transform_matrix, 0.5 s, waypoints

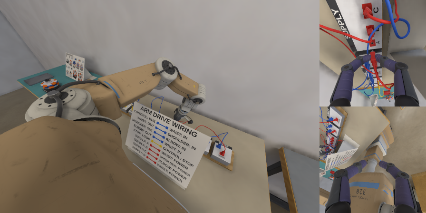R 315 -299 1280, -20 36 -91, -57 -80 -19, 28, tips 0 -23 146, 0 22 146. L 422 351 945, -13 30 -94, -97 -24 6, 6, tips 0 12 144, 0 -10 144. Base. Head 50 44. Camera 70 62 1527, 46 56 -69, 77 -64 0
right matrix: 0.798 -0.568 -0.202 0.315 -0.479 -0.801 0.360 -0.299 -0.366 -0.191 -0.911 1.280; gripper: 0.028; thumb: 0.000 -0.023 0.146; index: 0.000 0.022 0.146
left matrix: 0.206 -0.970 -0.128 0.422 -0.923 -0.236 0.304 0.351 -0.325 0.055 -0.944 0.945; gripper: 0.006; thumb: 0.000 0.012 0.144; index: 0.000 -0.010 0.144
base: 0.000 0.000 0.000
head: 0.874 0.759

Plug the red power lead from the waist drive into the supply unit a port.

right matrix: 0.798 -0.568 -0.202 0.315 -0.479 -0.801 0.360 -0.299 -0.367 -0.190 -0.911 1.280
left matrix: 0.201 -0.973 -0.111 0.414 -0.920 -0.227 0.319 0.349 -0.336 0.038 -0.941 0.940; gripper: 0.000; thumb: 0.000 -0.017 0.126; index: 0.000 0.031 0.113
head: 0.871 0.760
